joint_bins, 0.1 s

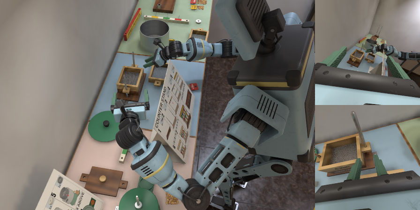R joints 69 19 -47 85 -161 57 30, 692 -104 109, 76 23 -61, 29 -96 0, 34. L joints 44 59 10 106 -58 63 -38, 503 342 394, 50 -85 -13, -85 -51 8, 110. Torso joints 425. Base. Camera 77 925 1220, 29 -55 -78, -89 -46 -1

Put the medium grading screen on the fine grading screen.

120 140 132 140 130 127 129 82 128 128 128 128 128 128 128 255 128 128 128 128
